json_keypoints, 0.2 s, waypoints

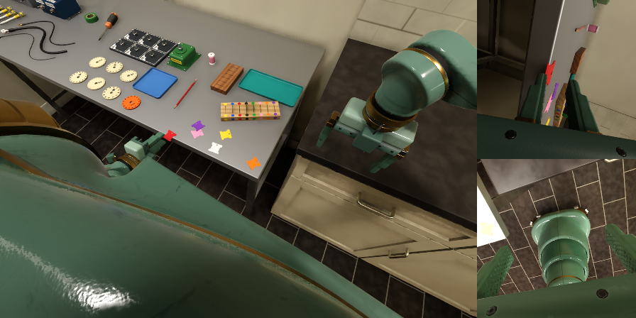R 405 -47 219, 0 0 -100, 0 -100 0, 110. L 280 467 23, 95 11 -30, 30 3 95, 24. Camera 91 35 606, 40 25 -88, 53 -85 0
{"right": {"points": [405.1, -47.2, 339.2, 405.0, 17.8, 219.1, 405.0, -112.2, 219.2]}, "left": {"points": [166.4, 453.7, 58.5, 286.6, 468.0, 43.7, 273.5, 466.7, 1.6]}}

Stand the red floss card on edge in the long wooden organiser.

{"right": {"points": [404.9, -47.2, 339.1, 404.8, 17.7, 219.1, 404.8, -112.3, 219.1]}, "left": {"points": [162.8, 450.6, 31.5, 283.7, 467.2, 29.4, 275.0, 466.1, -13.8]}}
